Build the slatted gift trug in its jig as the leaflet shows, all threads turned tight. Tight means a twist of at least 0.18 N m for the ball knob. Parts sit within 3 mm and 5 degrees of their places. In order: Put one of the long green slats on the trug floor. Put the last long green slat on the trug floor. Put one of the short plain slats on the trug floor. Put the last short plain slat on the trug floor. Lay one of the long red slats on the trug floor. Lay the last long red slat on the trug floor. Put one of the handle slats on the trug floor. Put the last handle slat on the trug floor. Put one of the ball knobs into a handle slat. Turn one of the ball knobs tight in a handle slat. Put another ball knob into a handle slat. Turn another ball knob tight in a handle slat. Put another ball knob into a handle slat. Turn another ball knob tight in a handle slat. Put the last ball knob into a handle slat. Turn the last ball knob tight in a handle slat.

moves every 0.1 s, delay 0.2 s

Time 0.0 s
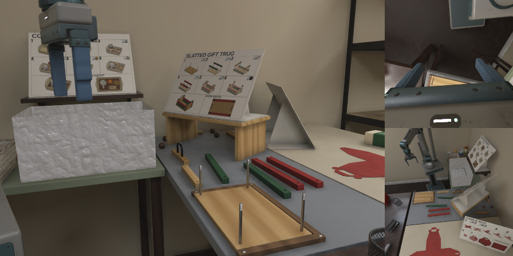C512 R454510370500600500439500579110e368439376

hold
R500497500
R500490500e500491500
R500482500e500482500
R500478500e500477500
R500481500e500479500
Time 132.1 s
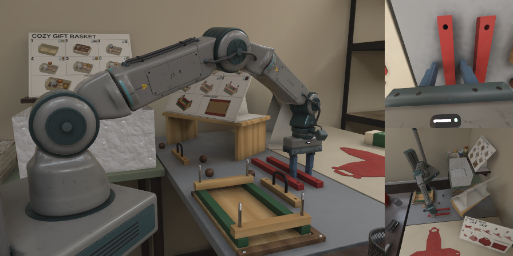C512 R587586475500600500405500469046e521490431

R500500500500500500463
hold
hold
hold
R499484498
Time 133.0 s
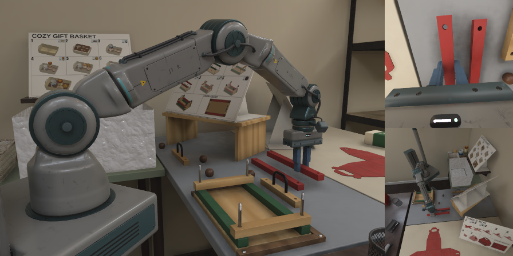C512 R586578474500600500405500468021e520486429

R481480454
R480485453500500501500
R480486452
R481487452500501501500
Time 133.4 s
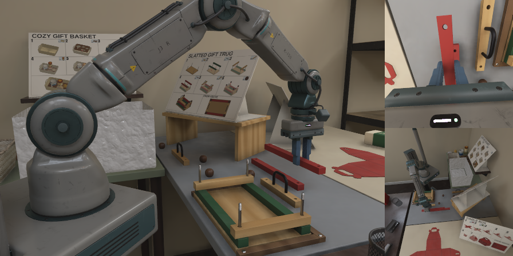C512 R579568457501600500405501469021e514468419

R481486452
R480487452
R480487452
R481487453
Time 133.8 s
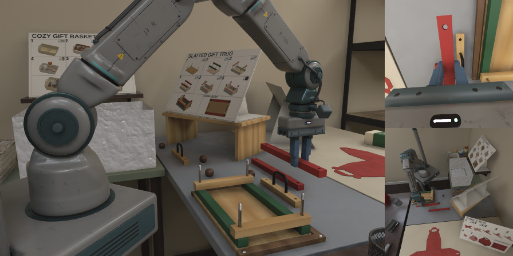C512 R570563437500600500405500470021e506456407

R482487455500501500500
R484489461
R488491470
R493495483
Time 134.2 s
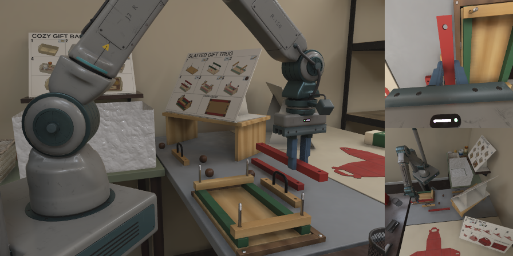C512 R562558418501600500404501471021e497446397

hold
hold
hold
hold
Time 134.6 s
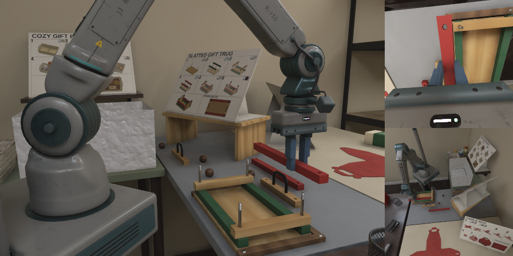C512 R560556412501600500404501471021e493443393

R492502499
R485504497
R481505496500499500500
R483505497
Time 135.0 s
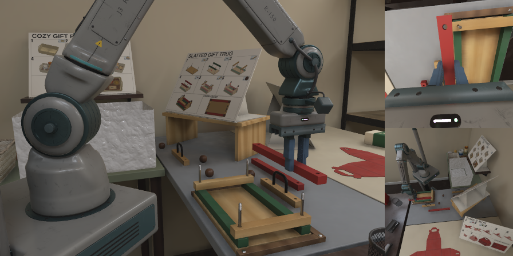C512 R558557412500600500404500471021e493443393

R488506499
R494505500
R498505499500500501500
R500506499
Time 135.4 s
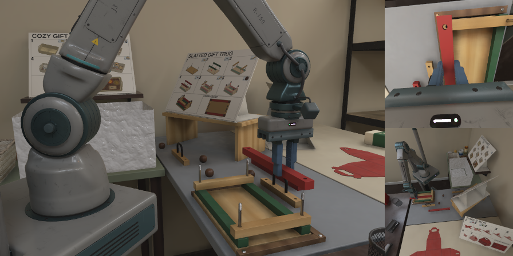C512 R552559411501600500405501470021e490441393

R500507500
R500507501
R500505500
hold
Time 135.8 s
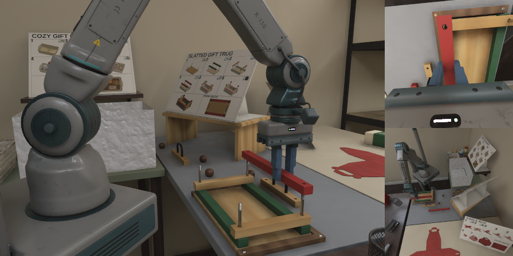C512 R552562411500600500405500470021e491442393

hold
hold
R499500501499500497500
R498502501499500495500
R498506501499500496500
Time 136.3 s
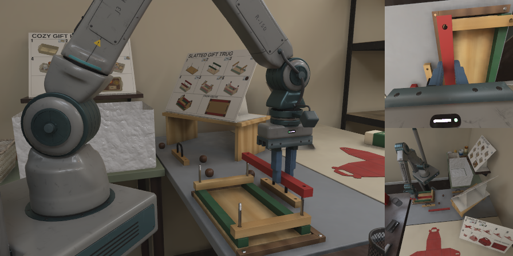C512 R552563411500600500405500470021e492443393

R499510500
R500509499499499502500
R500505499498499504500
hold
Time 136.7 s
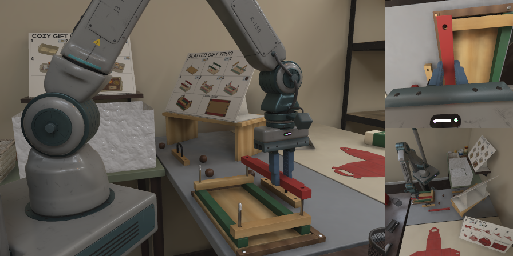C512 R551565411505600499405504470021e491442395

hold
R500500500
hold
R500501500
R500505500502500501500
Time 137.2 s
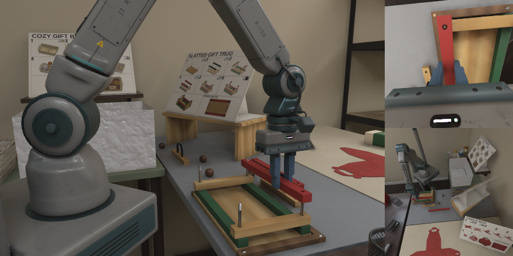C512 R552566411502600497405501470021e494444395

R500510500503500501500
R501513499
R500513500501500501500
R500511500
